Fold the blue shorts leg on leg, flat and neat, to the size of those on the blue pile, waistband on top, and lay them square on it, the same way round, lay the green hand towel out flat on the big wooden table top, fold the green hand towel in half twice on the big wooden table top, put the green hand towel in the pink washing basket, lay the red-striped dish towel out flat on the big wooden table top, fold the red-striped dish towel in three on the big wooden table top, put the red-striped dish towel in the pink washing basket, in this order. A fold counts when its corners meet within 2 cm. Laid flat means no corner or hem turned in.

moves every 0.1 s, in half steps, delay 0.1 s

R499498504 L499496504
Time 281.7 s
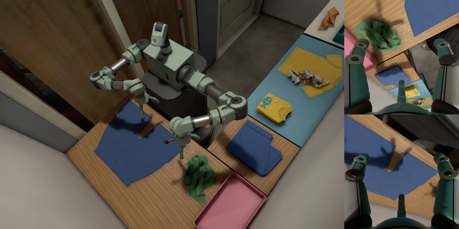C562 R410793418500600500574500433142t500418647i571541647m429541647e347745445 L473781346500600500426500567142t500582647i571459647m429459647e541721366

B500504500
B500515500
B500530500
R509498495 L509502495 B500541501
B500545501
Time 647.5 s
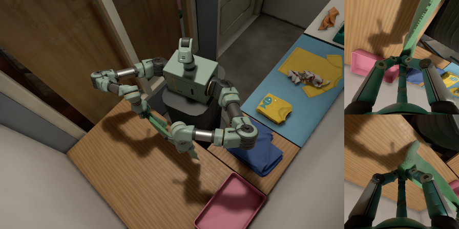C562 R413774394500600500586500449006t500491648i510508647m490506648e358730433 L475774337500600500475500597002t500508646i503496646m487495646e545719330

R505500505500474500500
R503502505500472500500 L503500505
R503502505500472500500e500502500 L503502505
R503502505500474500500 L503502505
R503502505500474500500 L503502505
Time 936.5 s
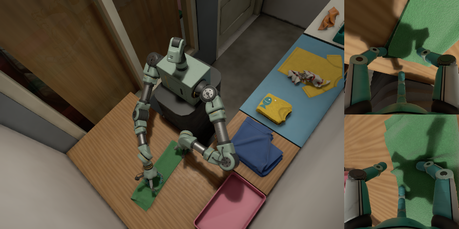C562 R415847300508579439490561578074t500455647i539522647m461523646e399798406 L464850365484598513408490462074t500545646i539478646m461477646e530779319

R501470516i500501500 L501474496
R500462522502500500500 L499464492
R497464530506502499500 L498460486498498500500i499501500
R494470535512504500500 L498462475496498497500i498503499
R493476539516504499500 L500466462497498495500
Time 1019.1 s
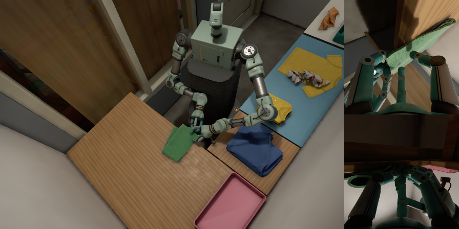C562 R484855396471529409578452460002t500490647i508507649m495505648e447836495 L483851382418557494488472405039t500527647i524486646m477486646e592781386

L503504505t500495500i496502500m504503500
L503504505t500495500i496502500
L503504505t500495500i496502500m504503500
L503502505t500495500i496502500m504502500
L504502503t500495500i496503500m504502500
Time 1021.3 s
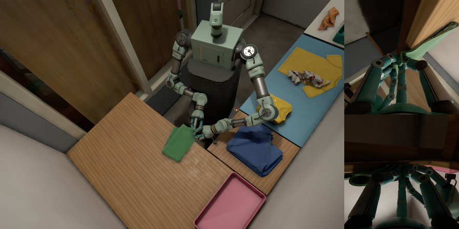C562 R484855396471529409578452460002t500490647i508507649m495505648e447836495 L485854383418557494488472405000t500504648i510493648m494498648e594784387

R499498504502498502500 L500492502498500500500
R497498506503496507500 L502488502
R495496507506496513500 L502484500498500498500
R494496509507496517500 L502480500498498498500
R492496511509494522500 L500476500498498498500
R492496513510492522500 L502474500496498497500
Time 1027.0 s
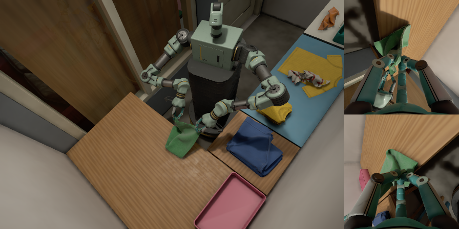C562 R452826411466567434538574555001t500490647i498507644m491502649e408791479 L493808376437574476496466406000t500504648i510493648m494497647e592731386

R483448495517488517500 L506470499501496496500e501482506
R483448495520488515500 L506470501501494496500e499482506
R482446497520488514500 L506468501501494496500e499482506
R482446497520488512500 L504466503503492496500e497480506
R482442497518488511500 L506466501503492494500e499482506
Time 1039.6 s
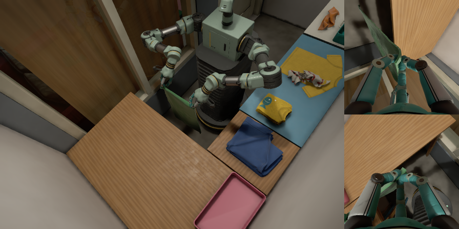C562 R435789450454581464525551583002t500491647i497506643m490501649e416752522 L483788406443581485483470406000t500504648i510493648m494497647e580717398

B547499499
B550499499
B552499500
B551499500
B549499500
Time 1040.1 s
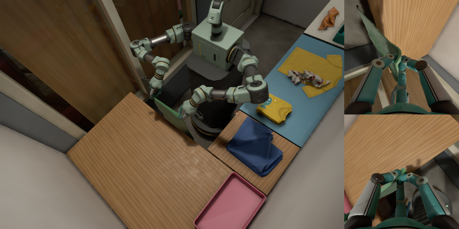C562 R417789431454581464525550583002t500491647i497506643m490501649e398751504 L465789388443581485483471406000t500504648i510493648m494497647e563717379

B545499499
B540499499
B532500499
B523500500
B513500500
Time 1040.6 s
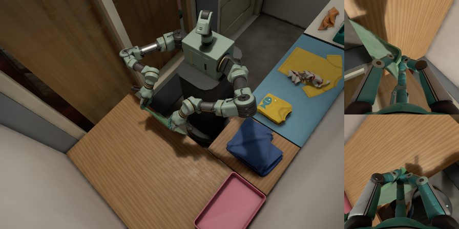C562 R403789417454582465526550583002t500491647i497506643m490501649e385751491 L451789374443581485482471406000t500504648i510493648m494497647e550717366

hold
hold
hold
hold
hold
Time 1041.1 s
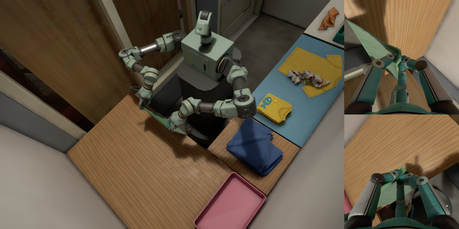C562 R403788417454581464525551582002t500491647i497506643m490501649e385751490 L452788374443581485483470406000t500504648i510493648m494497647e549717365

hold
hold
hold
hold
hold
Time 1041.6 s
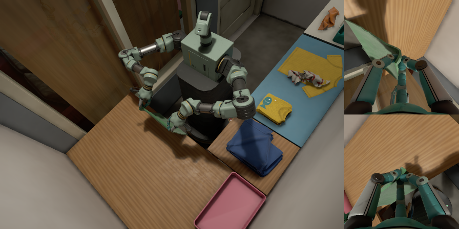C562 R403789417454581464525550582002t500491647i497506643m490501649e385751490 L451789373443581485482471406000t500504648i510493648m494497647e549717365

hold
hold
hold
hold
R498502500 L498502500
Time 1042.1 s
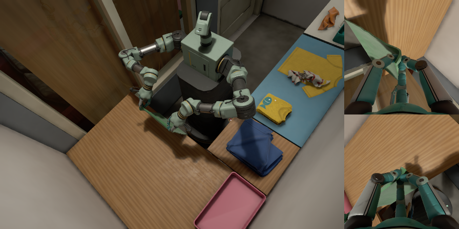C562 R403789417454581464526550582002t500491647i497506643m490501649e385751490 L451789373443581485482471406000t500504648i510493648m494497647e549717365

R495508495500498502500 L493508495500498502500
R488516488498498502500 L486516487
R483522481497496504500 L481524481500496502500
R476528476 L474528475497496504500
R474532471497496504500 L470532471497496504500
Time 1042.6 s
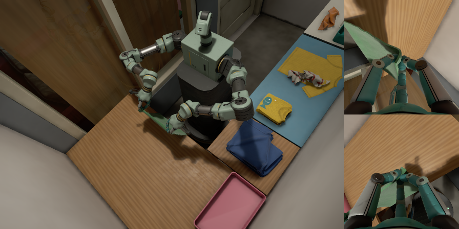C562 R400793414453580463523551583002t500491647i497506643m490501649e385757490 L448793370442580484485470406000t500504648i510493648m494497647e546721363

R471532469495496503500 L469532468497496506500
R471530469495494505500 L467530466499494506500
R469524466495494505500 L467526466
R469520466 L465522468499494504500
R467516466495496503500 L465516466497496504500
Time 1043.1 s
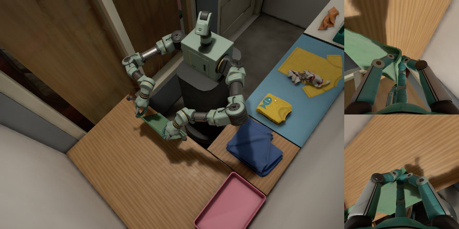C562 R393800406453578460519554582002t500491647i497506643m490501649e386768489 L440800362440578481489469406000t500504648i510493648m494497647e540727361

R467512466495496503500 L465510466497494506500
R467506466497496504500 L466506464
R468502464e511522482 L466502464
R466500464 L466502462
R464502463 L464500461
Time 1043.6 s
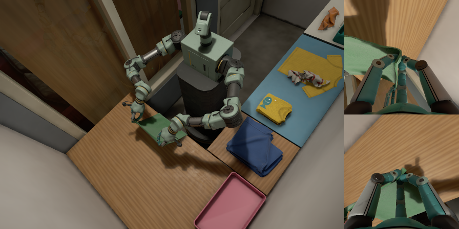C562 R385802398452577458516555582002t500491647i497506643m490501649e388773486 L432802354439577479492468406000t500504648i510493648m494497647e534731361

R464498461 L462500461
R464500461 L462498461
R462498461 L462500461
R462498461 L462498461e456520507
R462496459 L462498461e456524507
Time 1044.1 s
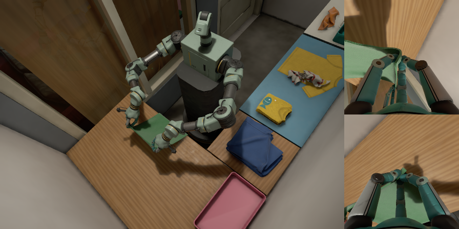C562 R377803388452577458516555582002t500491647i497506643m490501649e390773480 L423802344439577479492468406000t500504648i510493648m494497647e526734362

R462498459 L462498461e454526508
R464496461 L466498464
R467498466 L469498466
R474496475 L476496474
R483496483 L483496483
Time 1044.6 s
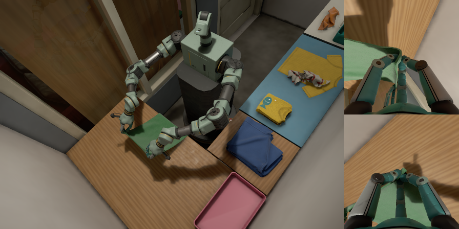C562 R369803380452577458516555582002t500491647i497506643m490501649e394772474 L416803336439577479492468406000t500504648i510493648m494497647e519739364

R491496492 L491496492
R498496498498500502500
hold
hold
hold
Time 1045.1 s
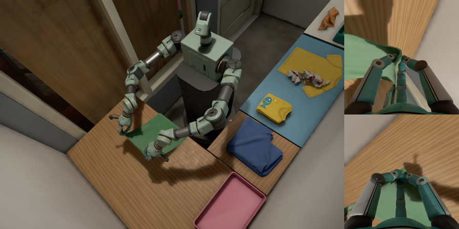C562 R368803378452576457516556582002t500491647i497506643m490501649e394771473 L414803335439577479492468406000t500504648i510493648m494497647e517740364

hold
hold
hold
hold
hold
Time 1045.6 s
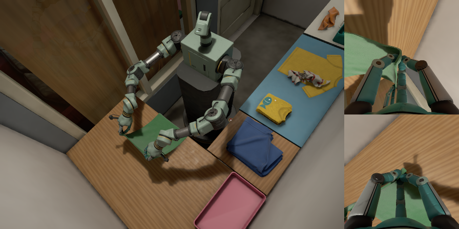C562 R368803378452576457516556582002t500491647i497506643m490501649e394772473 L414803335439577479492468406000t500504648i510493648m494497647e517740364

hold
hold
hold
hold
hold
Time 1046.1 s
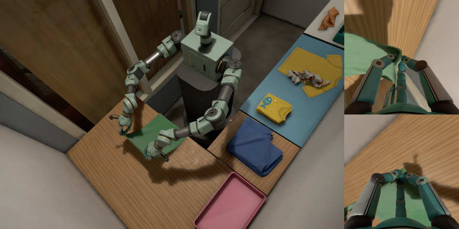C562 R368803378452576457516556582002t500491647i497506643m490501649e394772473 L414803335439577479492468406000t500504648i510493648m494497647e517740364

hold
hold
hold
hold
hold
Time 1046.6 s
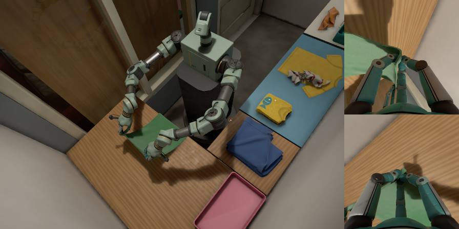C562 R368803378452576457516556582002t500491647i497506643m490501649e394772473 L414803335439577479492468406000t500504648i510493648m494497647e517740364

hold
hold
hold
hold
hold
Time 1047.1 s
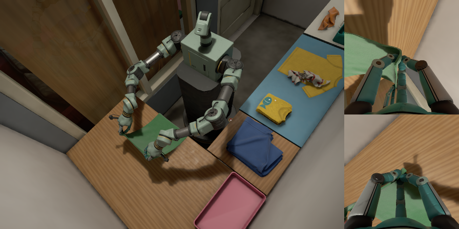C562 R368803378452576457516556582002t500491647i497506643m490501649e394772473 L414803335439577479492468406000t500504648i510493648m494497647e517740364

hold
R498498500 L498498498
R493498493498500502500 L493498493499500504500
R486498486495500503500 L486498486497498506500
R481498481495500505500 L481498481497498508500
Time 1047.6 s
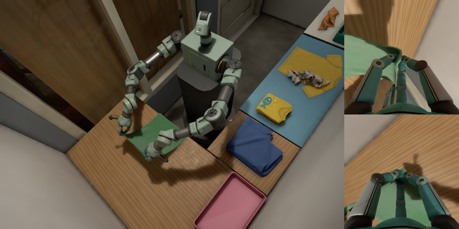C562 R366803377451576456515557581002t500490647i497506643m490501649e395772472 L413803333438576479493467406000t500504648i510493648m494497647e516742364

R477498478493500507500 L477500478497498508500
R478498476493500507500 L475500478497498508500
R478498476493500507500 L476498476496498510500
R478498476493500507500 L478498476496498510500
R476498476492500509500 L478498476496498510500
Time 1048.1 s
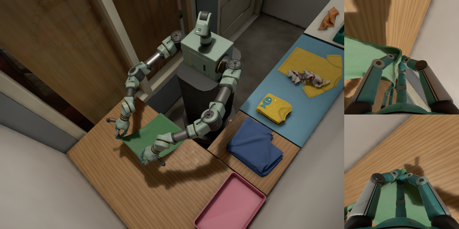C562 R361803371448571453513561578002t500490647i497506643m490501649e397772469 L407803327434571476496465406000t500504648i510493648m494497647e512747365

R477498478492500509500 L479500478496498510500
R481498481 L483498481497498508500
R486498486495500505500 L488500488497498506500
L493496495497498504500
hold
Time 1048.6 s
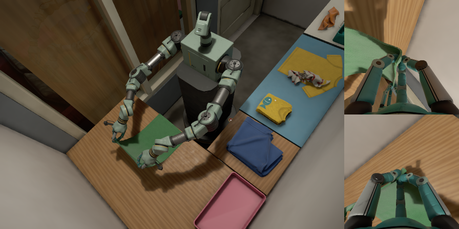C562 R356803366445567450510564576002t500490647i497506643m490501649e399771466 L403803322431568474499463407000t500504648i510493648m494497647e508752367

R501496504
hold
hold
hold
hold
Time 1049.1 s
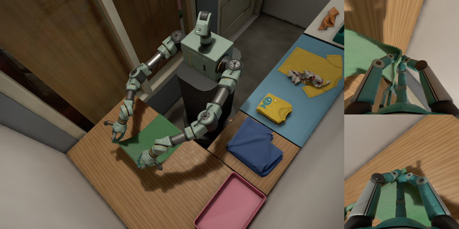C562 R356803366445567450510564576002t500490647i497506643m490501649e399771466 L403803322431567474499463407000t500504648i510493648m494497647e508752367

L503496507
L503494507
L503494507
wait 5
R504490503 L503492505
R504484503 L505484505
R504474501 L506476503e495490505
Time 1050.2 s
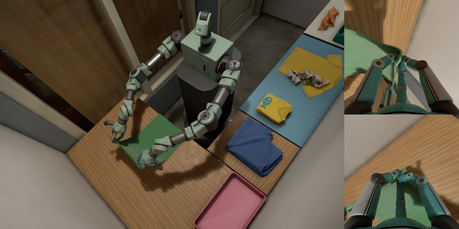C562 R356803366445567450510564576002t500490647i497506643m490501649e399771466 L403803323431567474499463407000t500504648i510493648m494497647e508751367

R506466501 L510468504
R506462501 L509466506
R506464501 L511466508
R506470503 L512472510
R507476505 L514476513
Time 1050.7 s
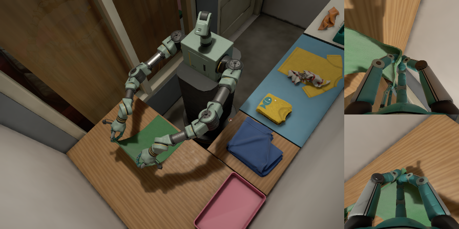C562 R357797366445567450510564576002t500490647i497506643m490501649e399768465 L404797323431567474499463407000t500504648i510493648m494497647e510746366

R514484514 L517482517
R521488522 L521484522
R527490531 L526486529
R531490536 L529490533
R532492538 L531490534
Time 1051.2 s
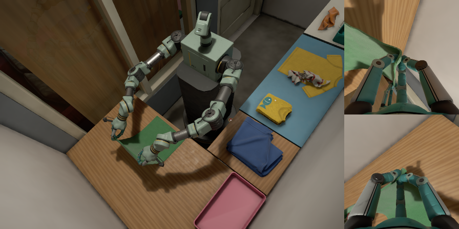C562 R360794369445567450510565576002t500490647i497506643m490501649e396768469 L408794327431567473499463407000t500504648i510493648m494497647e516741364

R532494536 L529494531
R533496534502498498500 L530494529e521482495
R529496531 L528496529e514478498
R530496529503498496500 L528496529503502496500e514484498
R528498529503498496500 L528498529e514486498
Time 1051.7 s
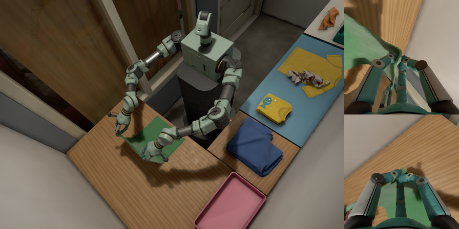C562 R367793376445567450509564576002t500490647i497506643m490501649e393770475 L414793332431567473499463407000t500504648i510493648m494497647e522735363

R528498529505496495500 L526498529503502494500e512492498
R528500529 L526500529501502494500
R528500529503496496500 L528500529501502494500
R526502529503496496500 L528502529501504496500
R526500527503496496500 L526500527501504496500
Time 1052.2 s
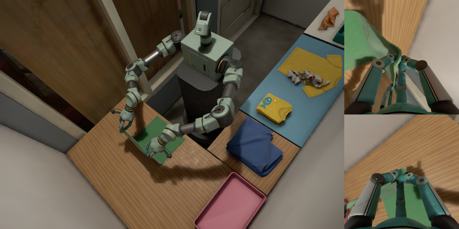C562 R373794382449570450509562578002t500491647i497506643m490501649e391771479 L419794338433570476497464407000t500504648i510493648m494497647e527731363

R522500524505498497500 L522502524
R519502519 L519502519501502496500
R514500514502498498500 L514502514
hold
R503498505
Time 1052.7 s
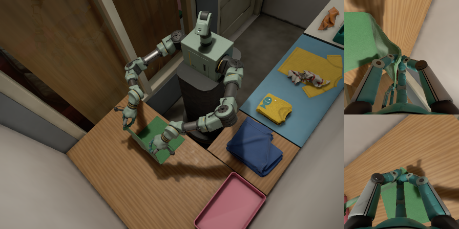C562 R377794386451572451509560580002t500491647i497506643m490501649e390771481 L423795342434572477494465407000t500504648i510493648m494497647e529730362

hold
hold
hold
hold
L502498502
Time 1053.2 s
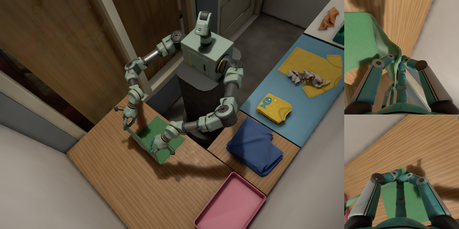C562 R377795386451572451509560580002t500491647i497506643m490501649e390771481 L423795342434572477494465407000t500504648i510493648m494497647e529730362

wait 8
R507500507 L505500507
R510502512 L510504512
R517508519 L517510519
R522512524 L524514524
R530520529 L528518529
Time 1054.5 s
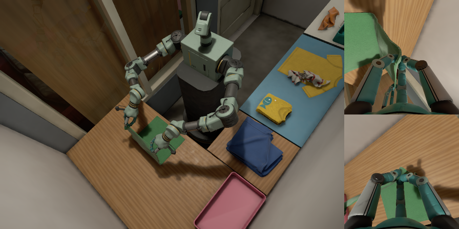C562 R379796388451572451509560580002t500491647i497506643m490501649e389771482 L425796344434572477494465407000t500504648i510493648m494497647e530731362

R533522532 L532522530
R535526534500502500500 L531526532
R533528534 L533528532502498500500
R533530532 L531530532
R532528530 L532530530
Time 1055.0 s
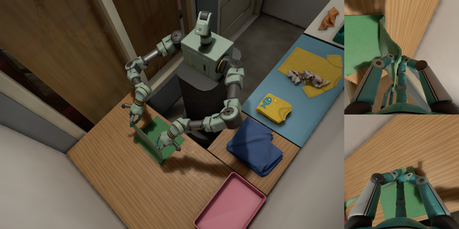C562 R386802395451572451509560579002t500491647i497506643m490501649e388776487 L432802350434572477495466406000t500504648i510493648m494497647e536734360

R530530529e502530514 L530530529
R530534529 L528532529
R528534529 L526534527
R528536529 L526538527
R528536529 L526538527
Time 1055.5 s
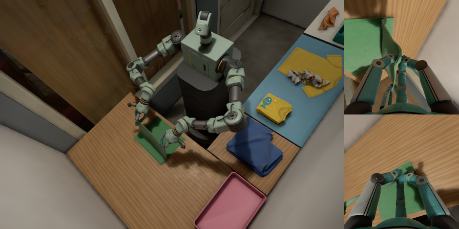C562 R392810401451572451509560579002t500491647i497506643m490501649e388781490 L438810356434572477495466406000t500504648i510493648m494497647e541741358

R528538527 L528538527
R528538527500496500500 L526536527500502498500
R528538527500492498500 L526538525
R526536529502490498500 L526538527500504498500
R526538529502488498500 L526538527500504498500
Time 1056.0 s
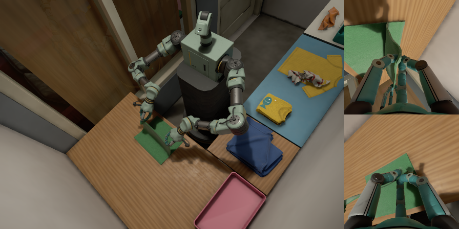C562 R398819407453573450507560580002t500491647i497506643m490501649e389787495 L443819361435572478494466406000t500504648i510493648m494497647e544748357

R526538527502488498500 L526538527501504496500
R526538527503488496500 L526538525
R526536525502488498500 L526538527501502496500
R524538526502490498500 L524538526
R526540527500492498500 L524538524500502498500
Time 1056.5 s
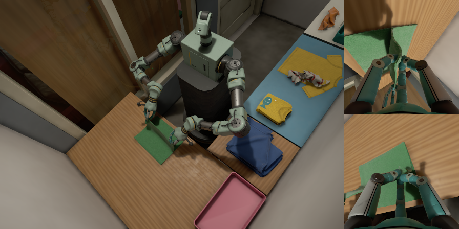C562 R404828412458574447500558581002t500491647i497506643m490501649e389792501 L449828367436574480491467406000t500504648i510493648m494497647e546754356

R524540526 L524540524
R526540525 L524540524
R524538524 L524540526
R523536522 L522536524e506530501
R521532520 L519530521
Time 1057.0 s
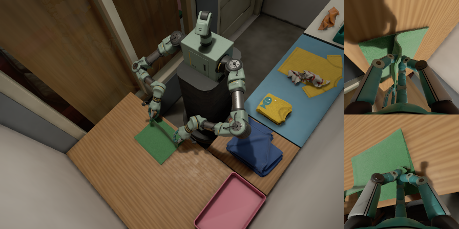C562 R409837417460574447499558581002t500491647i497506643m490501649e391798505 L454837372436574481490467406000t500504648i510493648m494497647e548762356

R517524517 L515524517
R512518512 L510518512
R507508507 L507508507
L503502505
R502498502
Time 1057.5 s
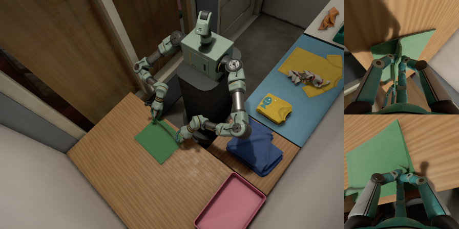C562 R411841419460575447499558581002t500491647i497506643m490501649e393801507 L456841374436574480490467406000t500504648i510493648m494497647e549766357

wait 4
L500498500
hold
hold
L500496502
hold
hold
R500494500 L500494500
R496490497 L498490500
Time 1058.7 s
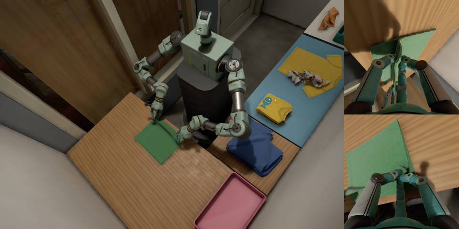C562 R411841419460575447499558581002t500491647i497506643m490501649e393801507 L456841374436574480490467406000t500504648i510493648m494497647e549766357

R493484495500500502500 L494484497
R489478492 L493478495
R488474490 L491474492
R484470489 L489470492
R484470487 L487468492
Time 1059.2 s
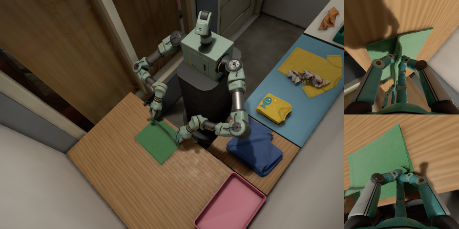C562 R409838417459574447499558581002t500491647i497506643m490501649e391798505 L454838372436574480490467406000t500504648i510493648m494497647e548762356

R482468489 L487468492
R484468487 L487468492
R482466487e493486491 L487468492
R484468487 L487466492
R482466487 L487466492
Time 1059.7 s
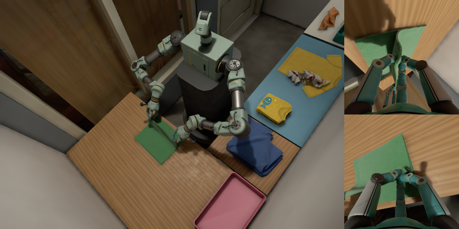C562 R405831414459574447499558581002t500491647i497506643m490501649e390794503 L451831370436574480490467406000t500504648i510493648m494497647e547756356

R480462486 L485462491
R480460486 L485462493
R480462488 L485462493
R484468489 L489468496
R487476494 L492478497
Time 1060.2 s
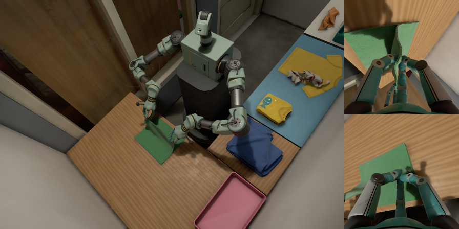C562 R400824411459574447499558581002t500491647i496506643m490501649e388789501 L448824368436574481490467406000t500504648i510493648m494497647e545750356

R494488499
R501502504 L503502505
R509512510 L507512509
R513524516 L512524514
R517530521 L515530517
